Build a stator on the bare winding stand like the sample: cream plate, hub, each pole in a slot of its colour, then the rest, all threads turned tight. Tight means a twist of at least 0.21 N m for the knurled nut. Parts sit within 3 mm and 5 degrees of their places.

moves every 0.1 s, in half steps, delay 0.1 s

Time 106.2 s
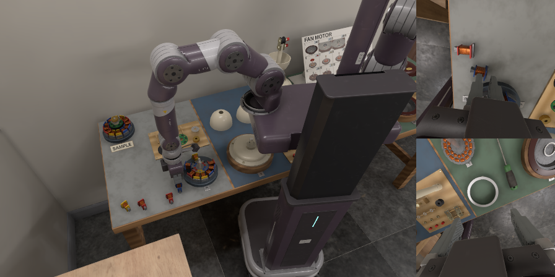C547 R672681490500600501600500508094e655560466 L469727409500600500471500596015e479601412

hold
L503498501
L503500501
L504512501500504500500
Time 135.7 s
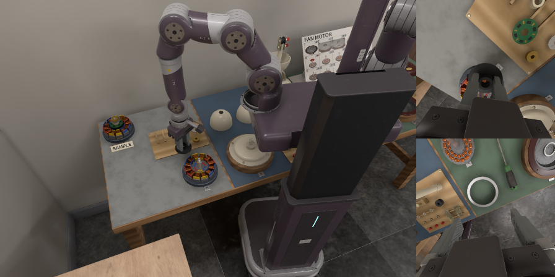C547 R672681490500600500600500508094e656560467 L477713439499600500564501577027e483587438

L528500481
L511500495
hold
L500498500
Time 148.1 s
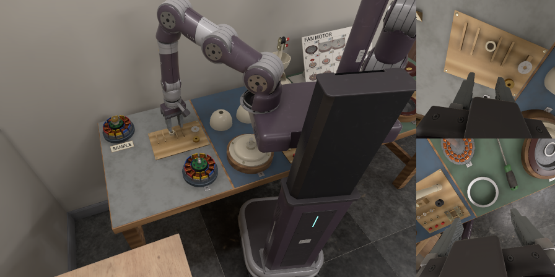C547 R672681490500600500600500508094e655561466 L462717472495600498586506550042e479592466

L478566551
L493556513
L500530500
L503510497
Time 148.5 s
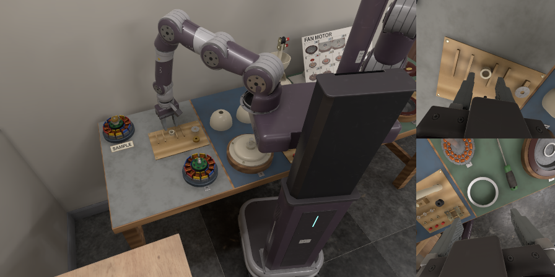C547 R671681490500600500600500508094e655560466 L456728484500600500587500550042e477605472

hold
hold
hold
hold
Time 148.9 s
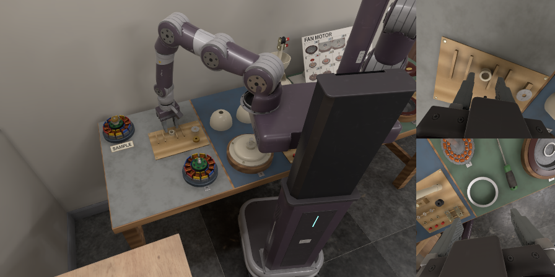C547 R672681490500600500600500508094e655560466 L456730483499600500586501550042e476607472

hold
L501496497
hold
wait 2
L502510499
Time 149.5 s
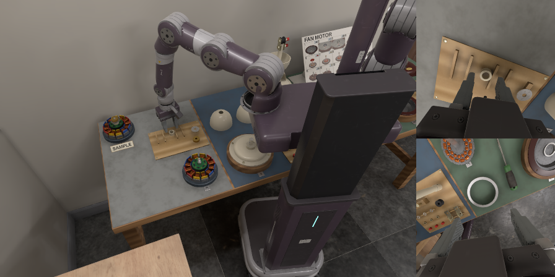C547 R672681490500600500600500508094e655560466 L456730483499600500586501550042e476606472

L502522499
L504528499
L502522499
L501514497
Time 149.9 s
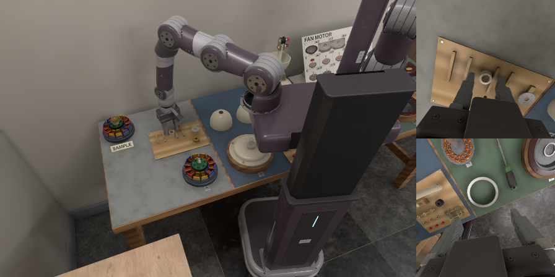C547 R672681490500600500600500508094e655560466 L456734483499600500586501550042e476610473

L499504498
L502500499
hold
L502498499500500500479
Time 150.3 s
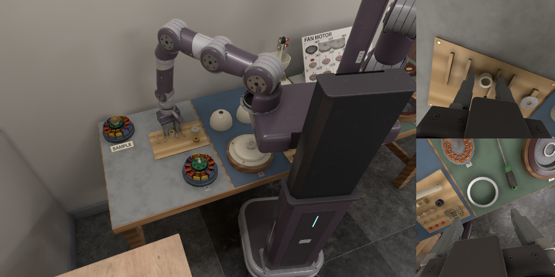C547 R672681490500600500600500508094e655560466 L456736483499600500586501550042e475612473

hold
hold
hold
L501486497
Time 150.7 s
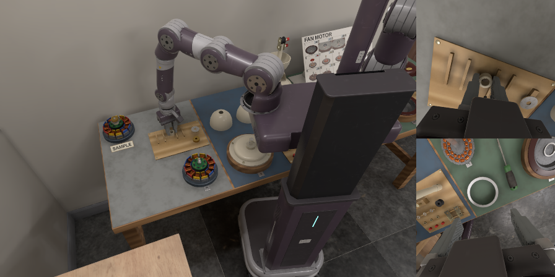C547 R672681490500600500600500508094e655560466 L456736483499600500586501550025e475612473

L501464497500500500494
L501436497
L503412497
L513406481
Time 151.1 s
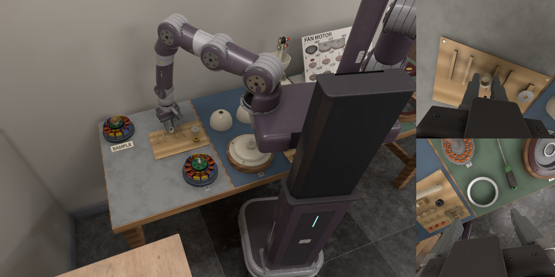C547 R672681490500600500600500508094e655560466 L456729483499600501586501550025e477606472

L530420455
L545446429
L555476414
L559494406
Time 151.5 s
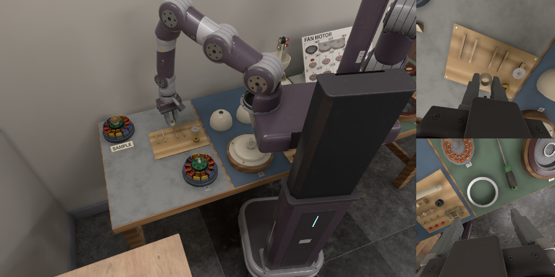C547 R672681490500600500600500508094e655560466 L461713475499600501586501550025e480589466

L563500405
L563500405
L561500406
L559500406
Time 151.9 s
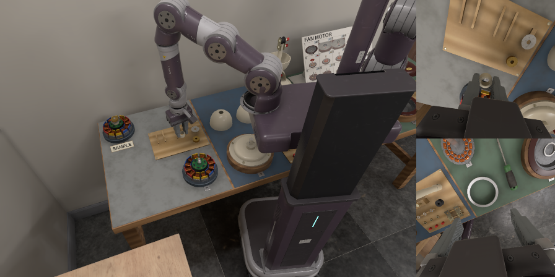C547 R672681490500600500600500508094e655560466 L473713455499600501586501550025e478586454

L559500408
L552500419
L540500439
L526500463
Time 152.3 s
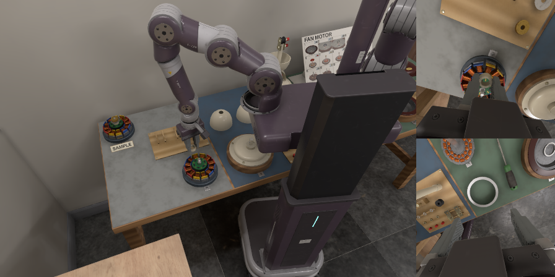C547 R672681490500600501600500508094e655560466 L485713437499600501586501550025e476587436

Le517498482
Le518496497
hold
Le518496498
